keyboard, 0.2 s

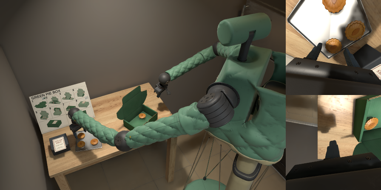R 83 1336 1502, -20 96 17, -66 0 -75, 0. L -503 1417 1194, 0 100 0, -66 0 -75, 71. Base. Camera 1466, -2 66 75, 100 3 0

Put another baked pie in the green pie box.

L> f18 w1 j1 x28
